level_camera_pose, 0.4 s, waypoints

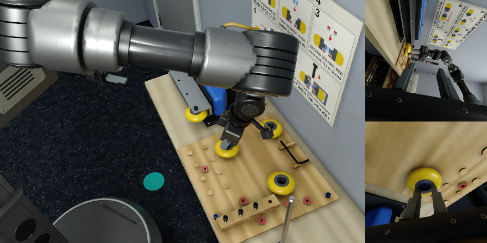R 22 816 635, -32 94 12, -36 0 -93, 22. L -296 723 876, 92 0 -40, 0 -100 -1, 46. Camera 1605, -10 74 66, 99 13 0
R506704409468594512464500407022 L426681469592500460500400499046

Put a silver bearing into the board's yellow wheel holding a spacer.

R496700399488599511427499431036
